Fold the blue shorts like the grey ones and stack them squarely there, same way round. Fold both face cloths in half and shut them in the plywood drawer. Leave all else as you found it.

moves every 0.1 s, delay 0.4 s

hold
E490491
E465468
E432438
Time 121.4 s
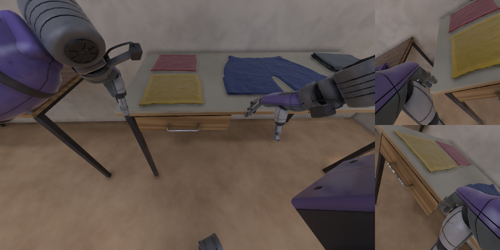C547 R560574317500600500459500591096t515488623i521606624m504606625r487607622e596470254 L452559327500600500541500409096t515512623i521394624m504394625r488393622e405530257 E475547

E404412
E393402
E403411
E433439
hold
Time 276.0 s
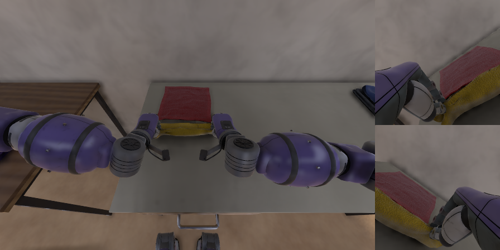C552 R527601321500591541501459591000t516537624i521551626m506549625r487547622e602562268 L470601322501591541499541409000t517463624i522449626m504454625r487453622e399539281 E500552

R500509489498500500500e500502498 L500509489
R500509489e500501498 L499509490498500500500
R500509490 L500509490
R500509490498500500500 L500509490498500500500
R500509491 L500509491
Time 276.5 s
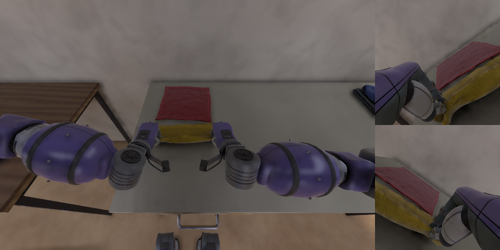C552 R527606315500592538501462592000t516537624i521551626m506548625r487547622e602565265 L471606316501592538499538408000t517463624i522449626m504454625r487453622e400543281 E500552

R500508491498500500500 L500509491e500510497
R500508491 L500508491499500500500e498512495
R500507492499500500500 L500507491498500500500e498511494
R500505495 L500505495e498507496
R500502498
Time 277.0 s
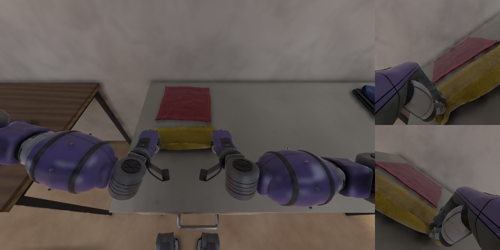C552 R527611310500593536501464593000t516537624i521551626m506548625r487547622e602567264 L470611310501593536499536407000t517463624i522449626m504454625r487453622e401546280 E500552

hold
hold
R500500499499500500500t505539479 L500500499499500500500t504461479i496527485m502511493
R500500499497500500500t503527487i498484492m499497496r499507501 L500500498498500500500t502473488i497516492m501501497r500493501
R501500498497500500500t500501498i500506499m498513500r499517501 L500500498497500500500t499498498i499495499m500489499r499483501
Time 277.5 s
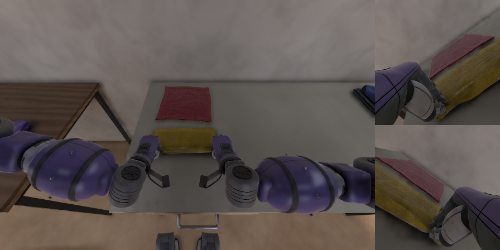C552 R527614306500594535502465594000t516537624i521551626m506548625r487547622e602568262 L470614307501594534499534406000t517463624i522449626m504454625r487453622e400550278 E500552

R500499498497500500500t499482501i499522500m499524501r500527501 L500500498497500500500t498518501i499479500m500476502r500475500
R500500498496500500500t499478501i499522500m500521500r500518500 L500500498497500500500t498522501i496476500m500474501r501483499
R500500498496500500500i499519499m500516500r501509499 L499500498496500500500t499520501i498480499m501481500r501491499
R500500498497500500500t500493500i500507499m500506500r501505499 L500500498496500500500t500507500i498492499m500492499r500494499
R500499498497500500500t500499500i500502500 L500499498496500500500t500501500i499498500m500499500
R500499498497500500500 L501499498497500500500
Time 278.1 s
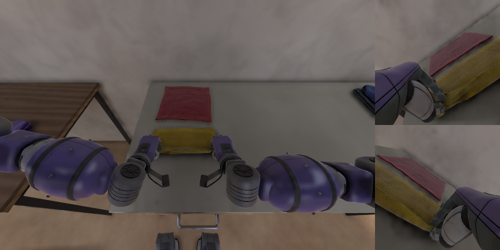C552 R527614305500595531502469595010t515535623i522558625m504561625r486564623e602568263 L470614306501595531499531405007t516464623i523442625m504442625r487437623e399549278 E500552

R500500498496500500500 L500500499497500500500
R500500499497500500500 L500501498497500500500i500501500
R500500498497500500500 L500500498497500500500
R500500496496500500500 L500500496496500500500
R500500494495500500500 L500500495495500500500
